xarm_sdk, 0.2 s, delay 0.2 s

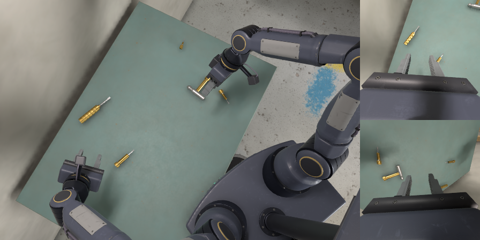R 426 -95 198, -3 50 -87, -18 85 49, 41. L 473 334 218, 52 -39 -76, -77 -59 -22, 44. Base. Camera 216 189 1212, 18 -14 -97, -61 -79 0
right.set_servo_cartesian([426.0, -94.8, 198.1, 150.5, 3.7, -170.5])
right.set_gripper_position(316)
left.set_servo_cartesian([472.9, 333.8, 217.9, -163.7, -37.3, -62.5])
left.set_gripper_position(342)
base.move(0.0, 0.0, 0.0)

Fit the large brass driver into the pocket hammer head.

right.set_servo_cartesian([442.9, -95.0, 166.3, 171.7, 8.1, -138.4])
left.set_servo_cartesian([561.7, 323.7, 161.0, -172.2, -25.1, -75.8])
base.move(0.0, -0.1, 0.0)
